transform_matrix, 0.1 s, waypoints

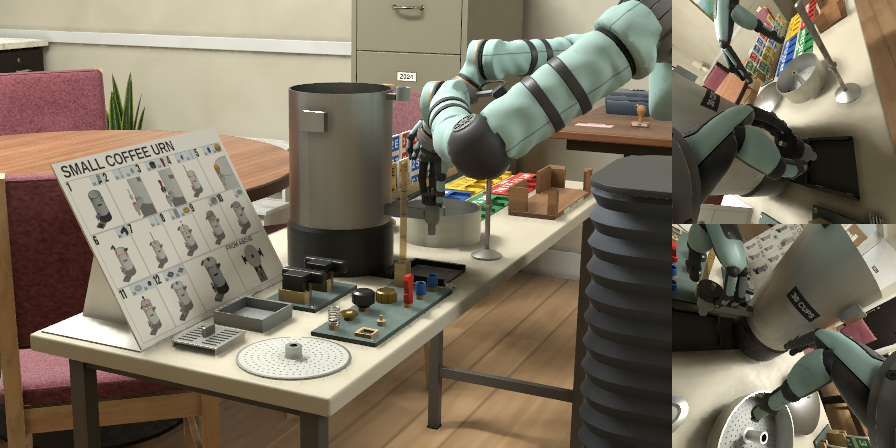R 516 -106 195, 0 0 -100, 76 65 0, 81, tips 13 -10 103, 18 89 104, 3 90 105. L 457 53 147, -1 1 -100, -65 76 1, 40, tips 15 -12 105, 21 -64 106, 6 -65 105. Base. Camera -260 1742 548, 46 -85 -24, -88 -48 0
right matrix: -0.647 0.763 0.000 0.516 0.763 0.647 -0.003 -0.106 -0.002 -0.002 -1.000 0.195; gripper: 0.081; thumb: 0.013 -0.010 0.103; index: 0.018 0.089 0.104; middle: 0.003 0.090 0.105
left matrix: -0.757 -0.654 -0.010 0.457 -0.654 0.756 0.011 0.053 0.000 0.015 -1.000 0.147; gripper: 0.040; thumb: 0.015 -0.012 0.105; index: 0.021 -0.064 0.106; middle: 0.006 -0.065 0.105
base: 0.000 0.000 0.000

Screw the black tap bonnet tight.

right matrix: -0.637 0.771 0.001 0.516 0.771 0.637 -0.003 -0.107 -0.003 -0.001 -1.000 0.195
left matrix: -0.181 -0.983 -0.002 0.458 -0.983 0.181 0.002 0.053 -0.001 0.002 -1.000 0.148; thumb: 0.013 -0.013 0.105; index: 0.021 -0.066 0.106; middle: 0.006 -0.064 0.105
